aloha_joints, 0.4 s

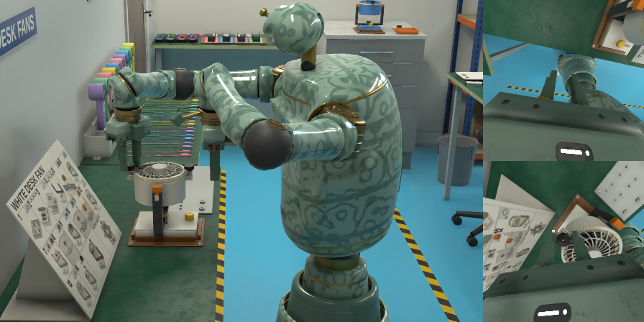R joints 100 14 -77 78 132 -128 -20, 556 -51 188, 0 0 -100, -77 -64 0, 33. L joints 116 50 -81 131 152 -122 115, 367 184 242, -1 -1 -100, -18 -98 1, 26. Torso joints 246. Base. Camera 577 1683 807, -17 -93 -33, -98 17 1
[2.025, 0.877, -1.415, 2.290, 2.661, -2.125, 2.003, 0.24, 1.753, 0.248, -1.341, 1.366, 2.298, -2.232, -0.356, 0.30, 0.246, 0.000, 0.000, 0.000]

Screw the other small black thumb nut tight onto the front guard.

[2.025, 0.877, -1.416, 2.290, 2.661, -2.125, 2.003, 0.24, 1.645, 0.213, -1.174, 1.366, 2.301, -2.440, -1.117, 0.30, 0.246, 0.000, 0.000, 0.000]
